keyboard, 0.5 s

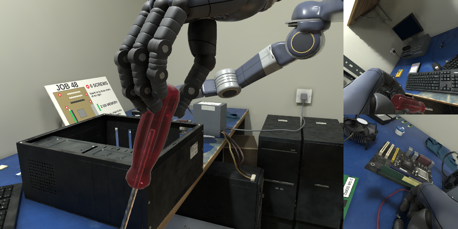R -66 409 1218, -12 99 6, 41 0 91, 8, tips 18 31 106, 18 63 108, 7 43 74, -10 40 66, -22 39 60. L -11 50 266, -25 96 -12, 90 28 33, 23, tips 14 -29 124, 19 -67 124, 4 -67 125, -13 -62 121, -28 -65 109. Base. Camera 411, 0 24 97, 100 2 0

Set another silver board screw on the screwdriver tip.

R> f5 L> x15 middle 0 1 -1
